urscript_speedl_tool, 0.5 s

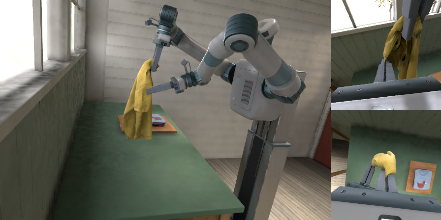R -45 122 1115, -17 98 -4, -27 0 96, 5. L -51 219 1045, -92 37 -9, -10 0 100, 3. Base. Camera 590, 3 28 96, 99 -12 0

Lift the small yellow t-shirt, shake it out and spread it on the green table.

speedl(in_tool([0.002, 0.014, -0.013, 0.00, -0.01, 0.01]), a=5) # right
rq_move(127) # right
speedl(in_tool([0.030, -0.052, -0.032, -0.55, -0.14, 0.26]), a=5) # left
rq_move(254) # left
set_base([0.000, 0.000, 0.000])
